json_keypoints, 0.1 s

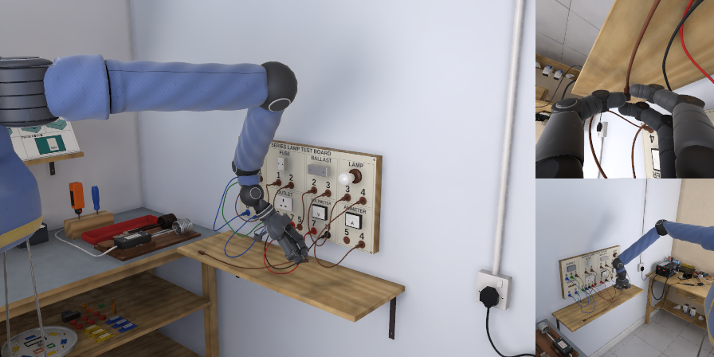R 765 -635 909, 12 -59 -80, 99 15 3, 0, tips 0 -10 159, 15 16 161, -15 1 158. Base. Camera -832 -1059 1577, 92 31 -24, 32 -95 -1
{"arm": {"points": [750.6, -564.2, 1004.9, 754.8, -636.9, 909.0, 774.6, -633.9, 909.7], "thumb": [0.0, -9.7, 158.7], "index": [15.2, 15.9, 161.1], "middle": [-15.2, 0.9, 158.2]}, "base": [0.0, 0.0, 0.000]}

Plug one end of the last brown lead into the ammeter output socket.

{"arm": {"points": [749.4, -570.9, 1005.2, 760.8, -644.4, 910.5, 779.9, -638.5, 910.3], "thumb": [0.0, 6.3, 147.7], "index": [15.2, -1.0, 152.1], "middle": [-15.2, -8.1, 152.2]}, "base": [0.2, -0.1, 0.000]}
